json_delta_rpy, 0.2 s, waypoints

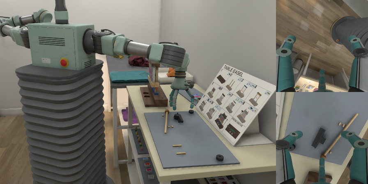R 175 -586 88, -23 -8 -97, -32 95 0, 115, tips 0 -66 147, 56 33 147, -56 32 147. L 321 350 281, -1 0 -100, 0 -100 0, 142, tips 0 82 146, 72 -41 146, -72 -41 146. Base. Camera -999 -752 571, 89 30 -33, 33 -94 2

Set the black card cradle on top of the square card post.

{"right": {"position": {"x": 0.2, "y": 0.0, "z": 0.2}, "grip": 0.69, "thumb": {"thumb_x": 0.0, "thumb_y": 4.8, "thumb_z": 0.0}, "index": {"index_x": -10.0, "index_y": -6.0, "index_z": 0.0}, "middle": {"middle_x": 10.0, "middle_y": -6.0, "middle_z": 0.0}}, "left": {"position": {"x": 0.1, "y": 0.0, "z": 0.0}, "rotation": {"roll": -0.1, "pitch": 0.0, "yaw": 0.0}, "thumb": {"thumb_x": 0.0, "thumb_y": 0.4, "thumb_z": 0.8}, "index": {"index_x": -0.9, "index_y": -0.1, "index_z": -0.1}, "middle": {"middle_x": 0.3, "middle_y": 0.1, "middle_z": 0.1}}}
